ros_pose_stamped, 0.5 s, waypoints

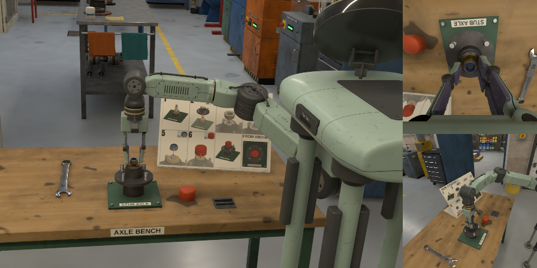R 613 497 140, 0 0 -100, 8 100 0, 32. Base. Camera -1010 632 864, 91 -20 -37, -19 -98 5
pose: {position: {x: 0.6127, y: 0.4967, z: 0.1397}, orientation: {x: 0.038, y: 0.999, z: -0.001, w: 0.000}}
gripper: {position: 0.0325}
base: {forward: 0.0000, left: 0.0000, turn_left: 0.000}

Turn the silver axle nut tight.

pose: {position: {x: 0.6123, y: 0.4967, z: 0.1390}, orientation: {x: -0.496, y: 0.869, z: -0.001, w: 0.000}}
base: {forward: -0.0001, left: 0.0000, turn_left: 0.000}
